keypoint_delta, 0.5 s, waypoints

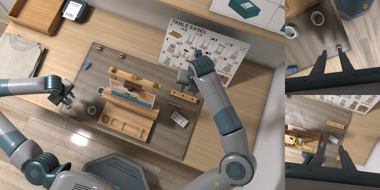R 195 1089 337, 0 100 0, 97 0 -24, 44. L -391 1369 374, 0 100 0, -62 1 -79, 39. Camera 1455, 0 96 28, 100 0 0

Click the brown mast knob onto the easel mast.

R500500500501500499501500499 L477522481509499492487500506
